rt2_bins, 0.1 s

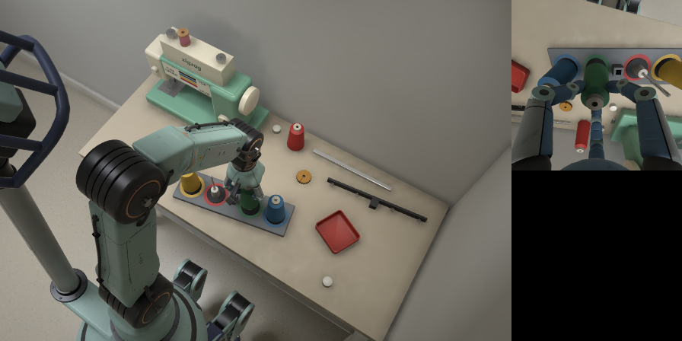R 336 -28 136, 0 -1 -100, 30 96 -1, 34, tips 0 -27 146, 21 11 145, -21 12 145. Base. Camera -53 -358 1230, 36 28 -89, 56 -83 -3

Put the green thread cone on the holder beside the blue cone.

0 128 128 121 128 128 128 220 128 128 128 128 128 128 128 128 128 128 128 128
